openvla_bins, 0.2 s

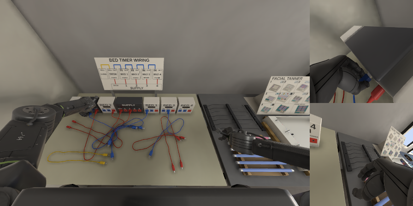R 379 188 587, -10 55 83, 71 -55 45, 27, tips 13 19 104, 17 59 105, 3 59 105, -11 59 102, -23 62 91. L -497 74 794, 3 52 85, 99 13 -11, 10, tips 15 -28 104, 17 -51 105, 4 -49 105, -10 -43 102, -24 -45 92. Base. Head 0 50. Camera 705, 0 -64 -77

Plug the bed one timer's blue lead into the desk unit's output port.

128 128 128 128 128 128 88 128 128 128 128 128 128 128 128 128 128 128 128 128 128 128 129 124 131 128 128 128 0 130 121 122 128 133 126 128 131 126 128 130 127 128 128 128 128 128 128 128 128
